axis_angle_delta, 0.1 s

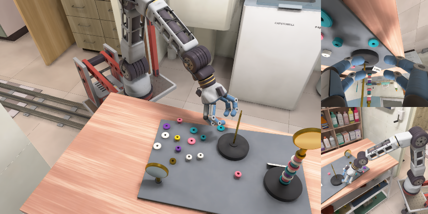R 935 -8 923, 62 0 -78, 0 100 1, 39, tips 18 -28 131, 18 27 130, -18 27 130, -18 -27 131. Base. Camera 1261 -529 1607, -57 41 -71, 64 76 -7

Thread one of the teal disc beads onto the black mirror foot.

position: 0.2 -0.1 -1.4; gripper: 3.9; thumb: 0.0 0.0 0.0; index: 0.0 0.0 0.0; middle: 0.0 0.0 0.0; ring: 0.0 0.0 0.0
base: 0.0 0.0 0.0
